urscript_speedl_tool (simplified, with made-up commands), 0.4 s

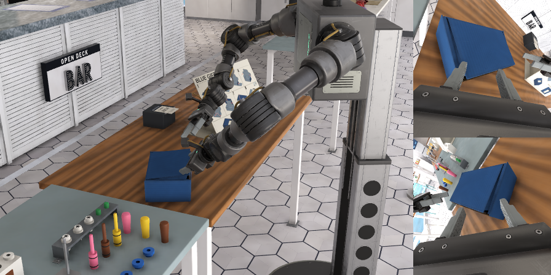R -73 781 1906, -49 50 -71, -51 50 70, 70. L -70 788 1662, -50 57 65, 43 -48 76, 60. Base. Camera 924, 0 39 92, 100 1 0

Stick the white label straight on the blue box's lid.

right: speedl(in_tool([0.023, 0.001, -0.034, 0.00, 0.00, 0.00]), a=5)
right: rq_move(92)
left: speedl(in_tool([0.021, 0.125, 0.116, 0.98, -0.76, -0.31]), a=5)
left: rq_move(191)
set_base([0.000, 0.000, 0.000])
